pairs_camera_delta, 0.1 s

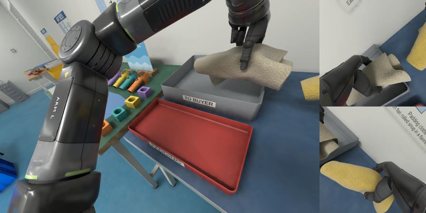R 456 -69 158, 24 73 64, 48 -67 57, 60, tips 16 9 124, 23 83 125, 5 83 125, -10 43 56, -22 41 51. L 245 -136 315, 25 73 64, -64 62 -45, 67, tips 18 -6 124, 23 -87 125, 6 -88 126, -11 -43 56, -22 -42 51. Base. Head 40 24. Camera 1119, -24 -73 -64

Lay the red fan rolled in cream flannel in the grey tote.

R: position x=+1 y=+0 z=+0 rotation rx=+0.1 ry=-0.1 rz=+0.0 grip=-15 thumb thumb_x=+2 thumb_y=+42 thumb_z=-10 index index_x=-2 index_y=-21 index_z=-3 middle middle_x=+0 middle_y=-22 middle_z=-6 ring ring_x=+0 ring_y=+0 ring_z=+0 little little_x=+1 little_y=-1 little_z=+1 | L: position x=+1 y=+0 z=+0 rotation rx=+0.1 ry=+0.0 rz=+0.0 grip=-15 thumb thumb_x=+0 thumb_y=-41 thumb_z=-8 index index_x=-1 index_y=+21 index_z=-2 middle middle_x=-1 middle_y=+26 middle_z=-6 ring ring_x=+0 ring_y=+0 ring_z=+0 little little_x=+1 little_y=+1 little_z=+1 | base forward=+1 left=+8 turn_left=+0.0
